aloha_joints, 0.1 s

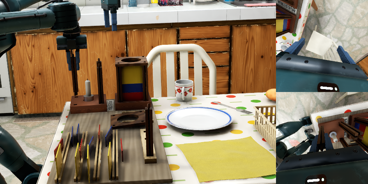R joints 93 -10 -94 86 -87 86 3, 341 145 159, 0 0 -100, 100 4 0, 18. L joints 111 60 -99 87 -80 100 -138, 487 371 279, 1 0 -100, -26 97 0, 110. Torso joints 346. Base. Camera 515 -1469 532, 4 96 -29, 100 -5 -3
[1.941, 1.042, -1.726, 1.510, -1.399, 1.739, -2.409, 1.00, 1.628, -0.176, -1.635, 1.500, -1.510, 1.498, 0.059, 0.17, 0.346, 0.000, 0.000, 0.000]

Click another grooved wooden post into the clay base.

[1.941, 1.042, -1.726, 1.510, -1.399, 1.739, -2.409, 1.00, 1.629, -0.172, -1.635, 1.503, -1.510, 1.498, 0.058, 0.00, 0.346, 0.000, 0.000, 0.000]
